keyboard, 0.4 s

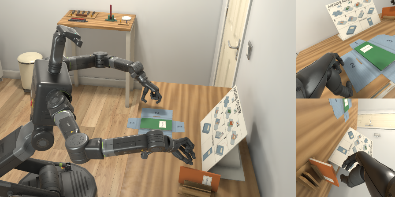R 225 963 1065, 74 64 -23, 24 7 97, 19, tips 15 30 124, 24 64 126, 6 64 125, -10 40 66, -22 39 60. L 67 1057 1644, 1 94 -35, -96 11 25, 35, tips 15 -12 111, 15 -81 112, 6 -44 74, -10 -40 66, -21 -39 60. Base. Camera 1098, 2 53 85, 100 -5 0

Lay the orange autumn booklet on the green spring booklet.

R> d2 f6 s12 i2 e1 l1 L> x1
